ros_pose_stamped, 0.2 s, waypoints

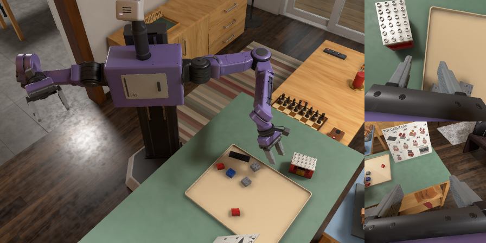R 410 -296 1198, 73 48 -48, 58 -81 7, 94. L 407 560 878, 37 37 -85, 70 -71 0, 53. Camera 1225 213 2033, -67 -4 -74, 0 100 -5
right_pose: {position: {x: 0.4098, y: -0.2958, z: 1.1984}, orientation: {x: -0.815, y: -0.279, z: -0.493, w: 0.123}}
right_gripper: {position: 0.0940}
left_pose: {position: {x: 0.4070, y: 0.5602, z: 0.8779}, orientation: {x: -0.890, y: -0.365, z: -0.252, w: 0.104}}
left_gripper: {position: 0.0529}

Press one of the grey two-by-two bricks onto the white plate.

right_pose: {position: {x: 0.4099, y: -0.2960, z: 1.1983}, orientation: {x: -0.815, y: -0.279, z: -0.493, w: 0.123}}
left_pose: {position: {x: 0.4023, y: 0.5008, z: 0.8518}, orientation: {x: -0.922, y: -0.287, z: -0.247, w: 0.077}}
left_gripper: {position: 0.0509}
